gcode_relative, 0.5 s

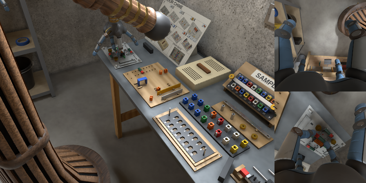R 606 4 64, -1 -1 -100, 50 87 -2, 46, tips 0 -33 179, 132 0 168, 0 32 179, -132 0 168. L 293 655 276, 0 0 -100, 39 -92 0, 195, tips 0 110 179, 110 0 179, 0 -110 179, -110 0 179. Base. Camera -300 -780 788, 61 43 -66, 57 -82 0

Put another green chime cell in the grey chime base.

T1 G91 G1 X8.0 Y18.9 Z-19.8 A0.1 B0.0 C-0.6 S31.4
T2 G91 G1 X0.0 Y-0.4 Z0.2
